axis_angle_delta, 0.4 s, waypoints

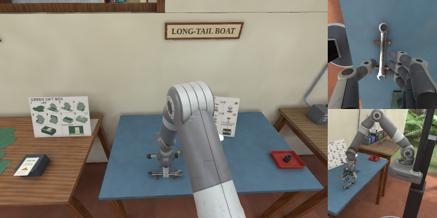R 525 127 69, 1 0 -100, 100 -2 1, 29, tips 0 -28 176, 30 25 178, 0 25 178, -30 25 178. Base. Camera 26 154 928, 78 -2 -63, -3 -100 0

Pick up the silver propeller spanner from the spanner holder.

position: -0.1 0.0 -0.4; rotation: 0.02 0.10 0.99 1.1; gripper: 3.1; thumb: 0.0 0.0 0.0; index: 0.0 0.0 0.0; middle: 0.0 0.1 0.0; ring: 0.0 0.1 0.0
base: 0.0 0.0 0.0
